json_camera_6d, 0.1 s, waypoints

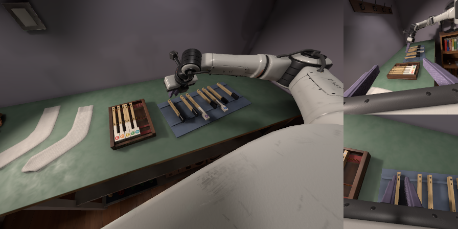R 7 -107 603, -21 21 96, 91 -31 26, 21. L -459 88 233, 71 -46 54, 68 64 -36, 128. Base. Head -27 50. Camera 496, 0 -64 -77
{"right": {"position": [0.007, -0.107, 0.603], "rotation": [-0.349, -0.928, 0.128, 0.914, -0.307, 0.265], "gripper": 0.021}, "left": {"position": [-0.459, 0.088, 0.233], "rotation": [0.179, -0.623, -0.761, 0.683, 0.636, -0.360], "gripper": 0.128}, "base": [0.000, 0.000, 0.000], "head": [-0.471, 0.873]}

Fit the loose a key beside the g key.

{"right": {"position": [0.074, -0.123, 0.617], "rotation": [-0.311, -0.941, 0.136, 0.933, -0.275, 0.233], "gripper": 0.021}, "left": {"position": [-0.459, 0.088, 0.234], "rotation": [0.181, -0.623, -0.761, 0.685, 0.635, -0.357], "gripper": 0.128}, "base": [0.000, 0.000, 0.000], "head": [-0.453, 0.871]}
